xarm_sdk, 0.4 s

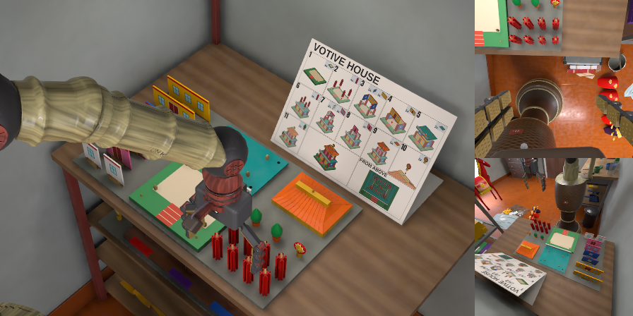R 462 -184 305, 0 0 -100, 0 -100 0, 132. Base. Camera -147 -697 1461, 52 41 -75, 62 -79 0
arm.set_servo_cartesian([462.5, -184.3, 304.8, -180.0, 0.1, 0.0])
arm.set_gripper_position(850)
base.move(0.0, 0.0, 0.0)

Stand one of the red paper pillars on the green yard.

arm.set_servo_cartesian([463.9, -183.9, 303.8, -180.0, 0.1, 0.0])
base.move(73.8, 36.5, -0.1)
